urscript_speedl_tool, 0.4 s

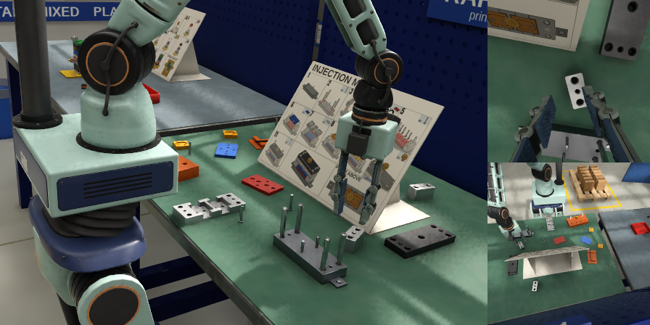R 249 468 928, -1 100 1, 85 1 -53, 42. Base. Camera 548, 3 39 92, 100 -8 0

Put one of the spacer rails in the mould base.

speedl(in_tool([-0.003, 0.010, 0.009, -0.01, 0.01, -0.02]), a=5)
rq_move(177)
set_base([0.000, 0.000, 0.000])
